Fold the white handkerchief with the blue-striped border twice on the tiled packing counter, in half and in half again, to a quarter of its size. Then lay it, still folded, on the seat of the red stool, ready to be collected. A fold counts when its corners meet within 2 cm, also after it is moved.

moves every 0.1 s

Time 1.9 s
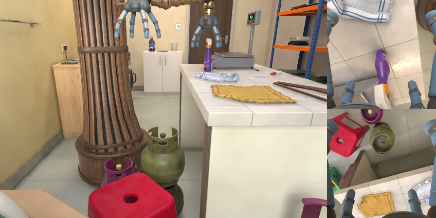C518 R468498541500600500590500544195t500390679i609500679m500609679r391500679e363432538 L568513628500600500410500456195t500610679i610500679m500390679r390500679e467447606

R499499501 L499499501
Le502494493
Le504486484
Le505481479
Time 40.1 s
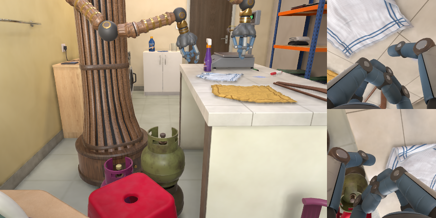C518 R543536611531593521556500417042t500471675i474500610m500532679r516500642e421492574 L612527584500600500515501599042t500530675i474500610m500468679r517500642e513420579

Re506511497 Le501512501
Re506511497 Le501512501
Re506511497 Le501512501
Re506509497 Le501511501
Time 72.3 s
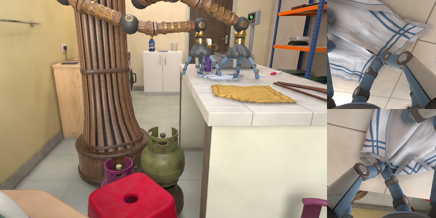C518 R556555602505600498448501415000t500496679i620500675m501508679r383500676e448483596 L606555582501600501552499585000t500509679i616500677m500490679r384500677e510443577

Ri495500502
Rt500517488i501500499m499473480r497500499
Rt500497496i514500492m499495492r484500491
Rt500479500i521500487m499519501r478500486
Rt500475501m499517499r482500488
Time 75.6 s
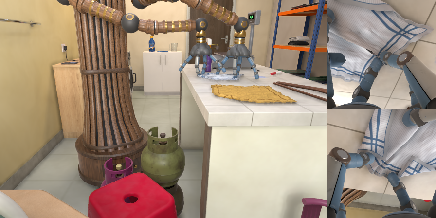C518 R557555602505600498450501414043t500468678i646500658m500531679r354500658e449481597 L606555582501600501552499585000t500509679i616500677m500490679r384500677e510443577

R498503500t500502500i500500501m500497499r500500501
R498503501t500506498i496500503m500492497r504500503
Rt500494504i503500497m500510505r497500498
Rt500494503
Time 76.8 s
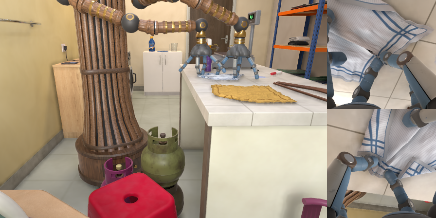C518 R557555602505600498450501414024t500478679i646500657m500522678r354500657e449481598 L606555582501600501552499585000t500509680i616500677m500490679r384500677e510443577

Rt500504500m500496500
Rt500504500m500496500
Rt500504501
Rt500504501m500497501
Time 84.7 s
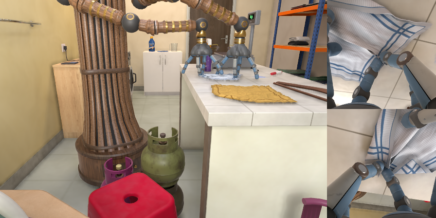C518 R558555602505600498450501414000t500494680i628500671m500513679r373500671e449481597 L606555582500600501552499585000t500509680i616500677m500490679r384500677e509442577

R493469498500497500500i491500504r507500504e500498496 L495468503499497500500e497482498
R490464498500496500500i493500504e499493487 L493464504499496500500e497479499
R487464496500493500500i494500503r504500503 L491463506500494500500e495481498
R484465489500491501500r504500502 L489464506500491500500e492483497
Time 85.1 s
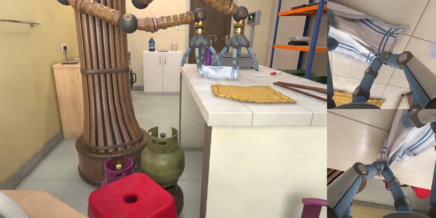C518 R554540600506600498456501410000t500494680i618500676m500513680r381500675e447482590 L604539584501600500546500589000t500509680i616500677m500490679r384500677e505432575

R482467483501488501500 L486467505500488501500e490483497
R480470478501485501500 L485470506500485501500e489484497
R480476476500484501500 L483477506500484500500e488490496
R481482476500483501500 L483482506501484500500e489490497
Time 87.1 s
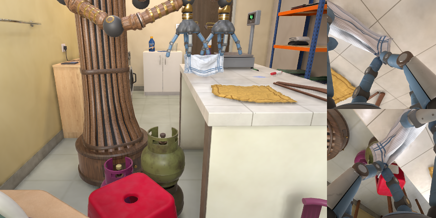C518 R531523573505600501516500401000t500494680i616500677m500513679r384500677e429486561 L581523590500600500486500599000t500509679i616500677m501490679r384500677e485414570

R469499474501483500500e472490461 L456499507500483500500e468496494
R472499476501482500500e474486464 L458500507501483500500e469497495
R475500478501482501500e476481467 L461500507500482501500
R478500479501483501500e478479470 L462500506500482501500
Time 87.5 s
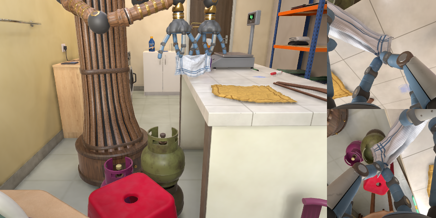C518 R519523562505600503542500409000t500494680i616500677m500513679r384500677e417481545 L562523592501600500460500592000t500509679i616500677m501490679r384500677e469410568

R482500480501483501500e481480475 L464500506500483501500
R484499481500482500500e485487482 L465500505501483501500
R487499483500482500500e489493489 L466500505501482500500
R491500485501483501500e492494493 L468500505500483500500
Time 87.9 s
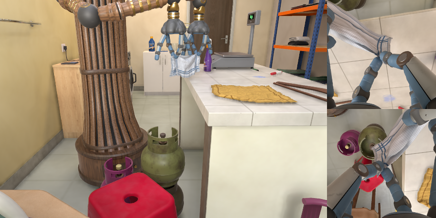C518 R512524554504600504565501424000t500494680i616500677m499513679r384500677e409476536 L547523594501600500436500577000t500509679i616500677m501490679r384500677e456408568

R495500487501483501500 L470500505500483501500
R498501489500483500500 L473501505500483501500
R501503491500484500500 L476503504500484500500
R502504492500485500500 L478504504500485500500t500475483
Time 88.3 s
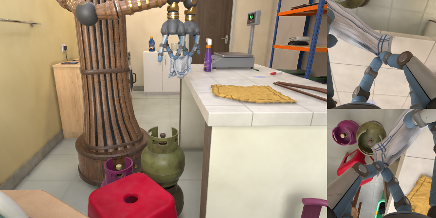C518 R512524548502600506583502444000t500494680i616500677m499513679r384500677e408473534 L535524596500600500419500558000t500509679i616500677m501490679r384500677e445408569

R504507495499486500500 L481507504500485501500
R505511496499486499500 L483511503500486501500e491505499
R507515497500486499500 L483516503500486501500e493506499
R508519497500486500500 L484519503500486500500e493511498
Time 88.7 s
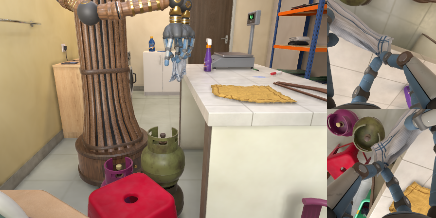C518 R514530546501600506593501463000t500494680i616500677m499512679r384500677e410473536 L527529597500600500407500538000t500509679i616500677m501490679r384500677e440409569

R512525496499489500500 L488525503500489500500e497518496
R516529495499492499500 L495530502500492500500e505523494
R520531498500496498500 L508530501500496499500e514527493
R523527501500499497500 L520527501500499498500e520528492
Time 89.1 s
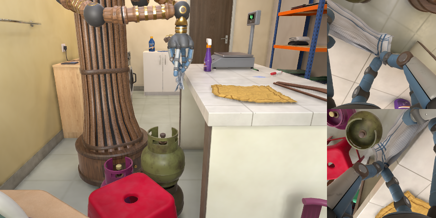C518 R521542544500600506597501476000t500494680i616500677m499512679r384500677e417475541 L526542598500600501403500526000t500509679i616500677m501490679r384500677e441419567

R527521502499500495500 L528521501500500496500e521524493
R531513502499501493500e520504520 L533513502499500494500
R533506502499501491500e516504518 L533506502499500491500
R533502502499501488500e511502511 L532502501500501489500
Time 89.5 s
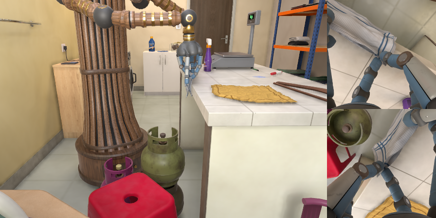C518 R536550545509599506597493476000t500494680i616500677m499513679r384500677e425476549 L541549598509600500404508525000t500509679i616500677m501490679r384500677e450428564

R531499500499500486500 L531499500500501487500
R529499500500500486500 L529499500500500486500
R530500501500501486500 L529500500500500487500
R531501501500501487500 L531501501500500487500
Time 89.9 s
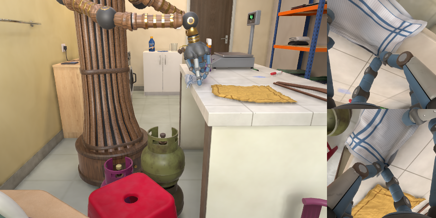C518 R550550545527596506594475476000t500494680i616500677m499513680r384500677e427477553 L555550598527596501407525526000t500509679i616500677m501490679r384500677e448437564

R528501501500500489500 L529502501499500489500e503521500
R524502501499500491500 L524502500499500492500e507515500
R520503501499501494500 L519503501500500494500e506515500
R516504501500501495500 L515505501500500495500e505514500
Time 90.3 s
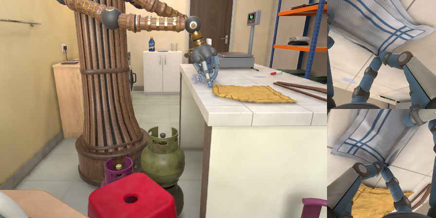C518 R562552545538592506590464476000t500494680i616500677m499513680r384500677e432477559 L567551598538592501411537526000t500508679i616500677m501490679r384500677e451444564

R508501501 L508502500e503508500
R501500501r502500501
L499499500
hold
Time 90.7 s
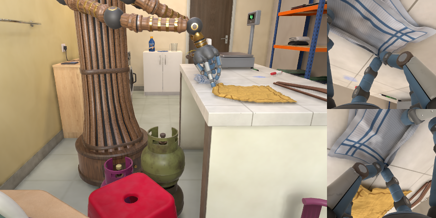C518 R565552545540591505589462476000t500494680i616500677m499513680r383500676e434476561 L570552598540592501411539526000t500508679i616500677m501490679r384500677e452446564

hold
R499499501494500500500m501465475 L500498501
R499498502488499500500t500518487i507500497m501473481r496500498 L502498501t500482488i507500497m499526481r493500497
R502497503491499499500t500500496i517500491m501490492r483500491 L504498501t500497495i517500491m499508492r483500491
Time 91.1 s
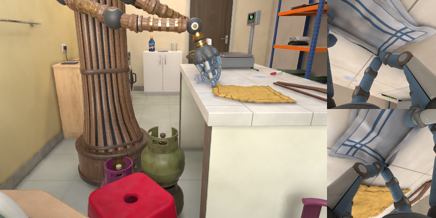C518 R565552545540591496589460480000t500494680i617500677m499513680r383500676e433477560 L571552598540592501411539526000t500509679i617500677m501490679r383500677e452446564

R505497501496500499500t500488499i523500486m501505498r477500487 L505498501t500510500i521500487m499493499r479500487
R506498501t500485501i518500488m501508500r480500487 L505499501t500512500i516500489m499489500r484500489
R506498501t500487501i513500490m501511503r486500489 L505499501t500512501i515500488m498487502r485500488
R505499501t500495500i509500492m500506502r494500495 L505499500t500504501i511500492m499493502r490500492e509494499
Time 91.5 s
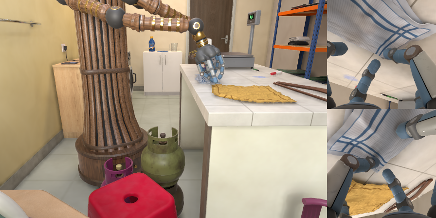C518 R568552545541591493589459482019t500479679i640500663m500518678r361500663e436475563 L573552598540592501411539526019t500520679i639500663m500482678r361500663e455447564

R504498501t500501500m500502501r492500493 L505499500m500498501e512490499
Rt500502500r495500496 Lt500499500m500501500r497500497e510495500
R499498500r497500497 L500498501r498500499
hold
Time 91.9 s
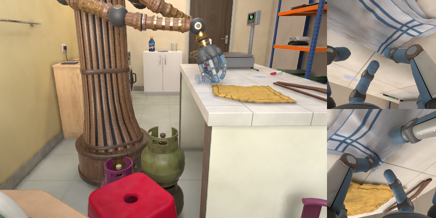C518 R570552545541591493589459482021t500480679i645500658m500520679r355500658e438474566 L575552598540592501411539526021t500520679i646500658m500480679r355500658e458444564

hold
R499498502 L500500500
R500499501 L501501500
R501499501500500499500 L502500500
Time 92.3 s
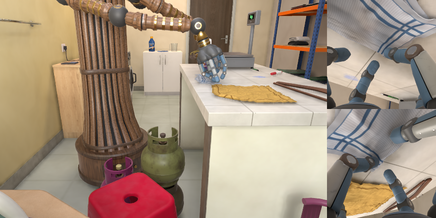C518 R571552545541591493589458482021t500480679i646500657m500520679r354500657e439474567 L575552598540592501411539526021t500520679i646500658m500480679r354500658e458445564

R501498501500500498500 L503499499
R501498501500500498500 L503499499
R501498501500500498500 L503499500
R500498501
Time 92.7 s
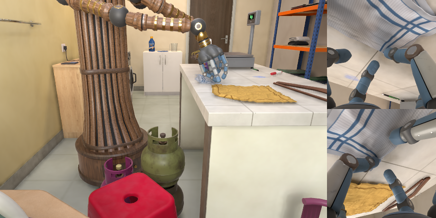C518 R572552545543590494588456482021t500480679i646500657m500520679r354500657e439474567 L577553598540592501411539526021t500520679i646500658m500480679r354500658e460445564

hold
R498498501
hold
R498497501 L499497500
R496488501 L498488500
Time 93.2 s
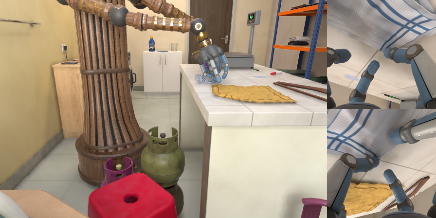C518 R573552545544590494588456482021t500480679i646500657m500520679r354500657e439474567 L578552598540592501412539526021t500520679i646500658m500480679r354500658e460445564

R494477501 L496477501e497483499
R491470499500501501500e498496494 L490472500500500501500e496476500
R488469496501501503500e499484490 L485472498500500503500e494473500
R483472494503502507500 L479475497500500506500e495471501
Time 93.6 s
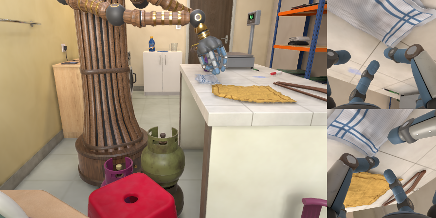C518 R570541544542591494589458481021t500480679i646500657m500520679r354500657e436471561 L574542597539592500411537526021t500520679i646500658m500480679r354500658e457435564

R479475488504503511500 L474480496500501510500e498471502
R479482489505502513500 L473485495501501511500e501474503
R480488490505502513500 L474491495501500511500
R484491492504502511500 L477495495500500510500
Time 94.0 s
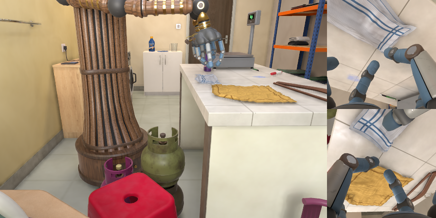C518 R562534540527596498593473476021t500480679i646500657m500520679r354500657e441461563 L564536595526596500407525527021t500520679i646500658m500480679r354500658e455423565

R486495495503502509500 L482498496500500508500
R490497499 L490499498
hold
L498499500
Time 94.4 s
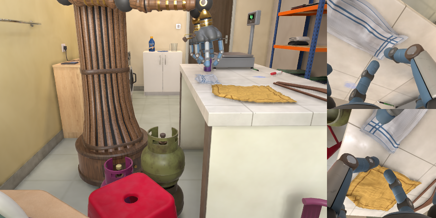C518 R558532537517598501595483473021t500480679i646500657m500520679r354500657e447455571 L558535594518598500405517527021t500520679i646500658m500480679r354500658e455420565

R495498501
hold
hold
hold
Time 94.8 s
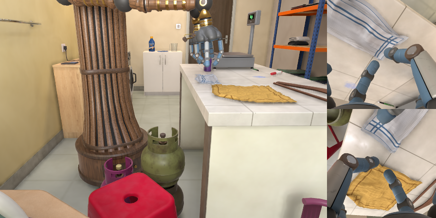C518 R558532537517598500595483473021t500480679i646500657m500520679r354500657e446455570 L557535594517598501405517527021t500520679i646500658m500480679r354500658e455420565

hold
Lt500508499i504500496m500494500r496500496
Li488500510r509500507
Lt500508499i488500510m500494500r512500510
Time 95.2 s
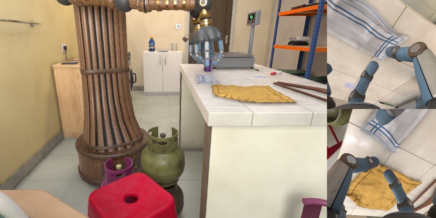C518 R558532537517598500595483473021t500480679i646500657m500520679r354500657e446455570 L557535594517598500405517527027t500524678i647500656m500478678r354500657e455420565

Lt500511501m500494500r512500509
Li488500509m500494499r512500509
Li487500508m500493500r513500508
Li487500508m500494501r513500508
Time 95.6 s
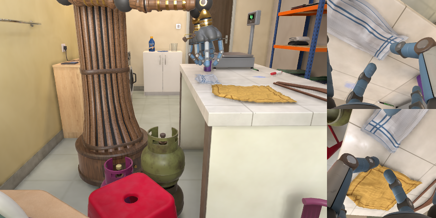C518 R558532537517598500595483473021t500480679i646500657m500520679r354500657e446455570 L557535594517598500405517527047t500536679i630500671m500470678r375500674e455420565

Lt500501500i487500508r513500507
Li487500507r514500506
Li486500506r514500506
Li486500506m500499500r514500505
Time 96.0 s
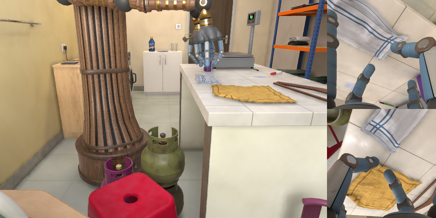C518 R558532537517598500595483473021t500480679i646500657m500520679r354500657e446455570 L557535594517598500405517527052t500537679i610500681m500466679r392500682e455420565

Li486500505r514500505
Rt500492499m500506500r498500497 Li486500505r514500504
Ri490500508r507500506 Li485500504r511500503
Rt500492499i488500509m500506500r512500509 Li485500504r508500502
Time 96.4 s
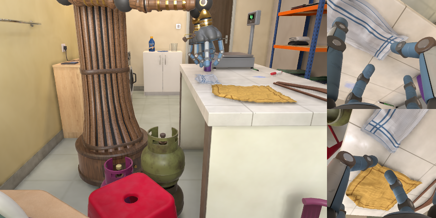C518 R558532537517598500595483473027t500476678i646500658m500523679r354500657e446455570 L557535594517598500405517527052t500537679i595500687m500465679r406500687e455420565

Rt500488501i488500509m500506500r512500509 Li485500503r506500501
Ri487500508m500506500r512500509 Li485500502
Ri487500508m500506500r513500508 Li485500502r503500500
Rt500498500i487500507m500506500r513500508 Li485500501r503500500
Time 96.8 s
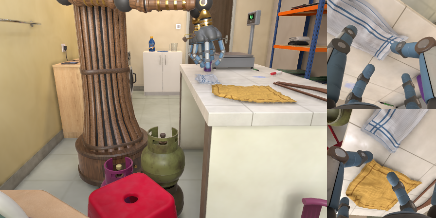C518 R558532537517598500595483473048t500463679i627500670m500531679r370500669e446455570 L557535594517598500405517527052t500537679i575500691m500465679r414500688e455420565

Ri487500507r513500507 Li485500501r504500500
Ri486500506r514500506 Li485500500r504500500
Ri486500506r514500506 Li485500499r504500500
Ri486500505r514500505 Li485500499r504500500
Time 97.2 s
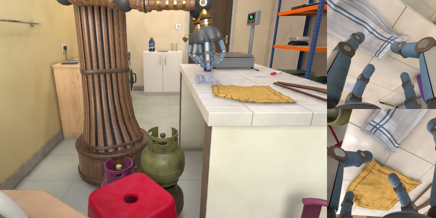C518 R558532537517598500595483473052t500463679i611500678m500535679r387500678e446455570 L557535594517598500405517527052t500537679i556500691m500465679r419500688e455420565

Ri486500505r514500505 Li485500498r504500500
Ri486500504r514500504 Li485500498r504500500
Ri486500503r514500504 Li485500497r504500500
Ri486500503r514500503 Li485500497r504500499
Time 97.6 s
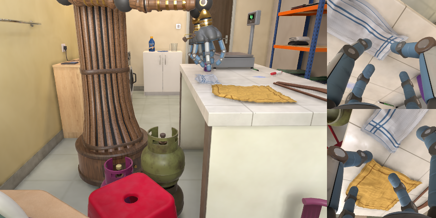C518 R558532537517598500595483473052t500463679i594500683m500535679r404500683e446455570 L557535594517598500405517527052t500537679i538500689m500465679r424500688e455420565

R493499502499495500500i485500502r514500503 L506499502500504501500i486500496
R486499504498486501500i485500502r515500502 L519499503500512502500i486500495r503500499e530504500
R482500505498479501500i485500501r515500501 L529499504501517503500i486500495r505500499e541504501
R482500508497473501500i485500501r514500501 L536499502501522504500i486500494r505500499e548506503
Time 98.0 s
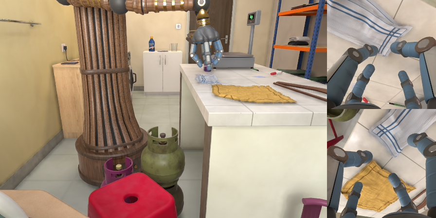C518 R554532538516599501598484492053t500463679i576500686m500535679r422500686e440459562 L565535594514599499410513541052t500537679i521500684m500465679r429500687e465421565

R482501512497468502500i486500500r511500500 L540499500501526505500i487500494r505500499e553508506
R483502516497466503500i486500499r509500499 L537499497500527505500i487500493r505500499e547508507
R486502519496465503500i486500499r506500499 L531498493500527504500i487500493r505500499e540507508
R488502522496465502500i486500498r505500499 L522498487500528504500i488500492r505500499e531507507
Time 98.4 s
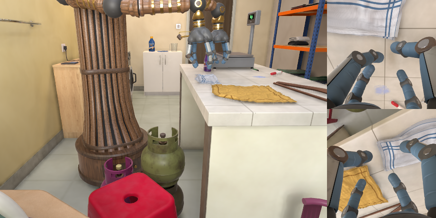C518 R548533545513599502590488542053t500463679i559500685m500535679r434500685e434464555 L582535593505600496433506574053t500538679i505500676m500465679r435500685e485423569

R490503523497466502500i486500498r505500499 L514499481500528505500i488500492r505500499e524508506
R496504527497466502500i486500497r505500499 L511502477501527504500i488500491r504500499e520510505
R503506532496465502500i486500497r505500498 L511504475501527504500i489500491r504500498e519513505
R509508538496465503500i486500496r504500498 L511506474500527505500i489500491r503500498e523512507
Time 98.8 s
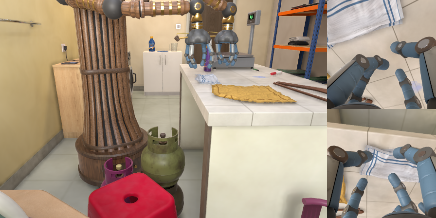C518 R546536556509600502555494583053t500463679i542500683m500535679r440500684e435465557 L588536583496600497471501596053t500538679i490500666m500465679r440500684e494427571

R513509540496467503500i487500496r504500498 L510508473500526505500i490500491r504500498e527504510
R514508539497471502500i487500495r504500498 L509507474500524504500i492500492r504500498e524503510
R511507533497476501500i487500495r505500498 L506504477500519503500i495500494r505500498e516514506
R505503519498486500500i487500494r505500498 L502502487500511501500i497500495r505500498e507516502
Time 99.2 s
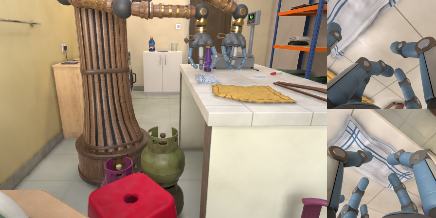C518 R552540572505600500517499598052t500463679i528500678m500535679r444500682e444463570 L592540573488599501504500600053t500537679i481500657m500465679r445500682e503429574

Ri488500494r504500498 Li498500496r504500498
Ri488500493r504500498 L498498500i498500496r503500498
Ri488500493r502500499 Li498500496
Ri489500492 Li498500496r508500500
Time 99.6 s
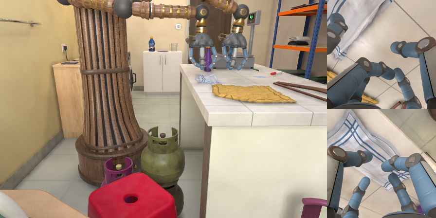C518 R553540574505600499509500600052t500463679i511500669m500535679r450500679e445463570 L592540570488599502510500600053t500537679i478500651m500465679r450500679e503430574

Ri489500492 L499499501i498500496r506500502
Ri490500492 Li499500496r510500499
Ri490500491 Li499500496r513500496
Ri490500491 Li499500496r513500496
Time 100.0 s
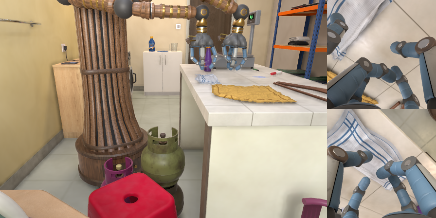C518 R553540574505600499510500600052t500463679i498500659m500535679r450500679e445463571 L592540571488599501510500600053t500537679i476500646m500465679r460500678e503430574

Ri491500491 Li499500496r513500495
Ri491500490 L499498501i499500496r512500495
Ri492500490 Li499500496r512500494
Ri492500490 Li499500496r512500494
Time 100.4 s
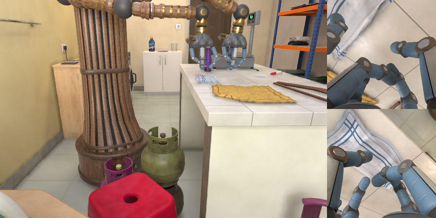C518 R553540574505600499510500600052t500463679i487500647m500535679r450500679e445463571 L592540571488599501510500600052t500537679i474500641m500465679r476500672e503430574

Ri493500490 Li499500496r511500493
Ri493500489 Li499500496r511500493
Ri494500489 Li499500496r511500493
Ri494500489 Li500500496r510500492
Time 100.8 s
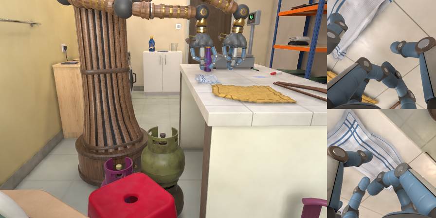C518 R553540574505600499510500600052t500463679i479500635m500535679r450500679e445463571 L592540571488599501510500600052t500537679i473500636m500465679r489500665e503430574

Ri495500489r507500501 Li500500496r510500492
Ri496500490r506500501 Li499500495r510500492
Ri497500492r511500498 Li499500495r510500492
Ri499500493r513500496 Li499500495r509500491
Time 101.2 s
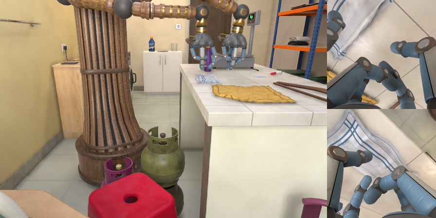C518 R553540574505600499510500600052t500463679i474500622m500535679r456500680e445463571 L592540571488599501510500600052t500537679i473500629m500465679r496500658e503430574

Ri500500494r513500496 Li499500495r509500492
Ri500500495r513500495 Li500500495r508500493
Ri501500495r512500495 Li500500495r508500494
Rr512500494 Li500500496r507500494
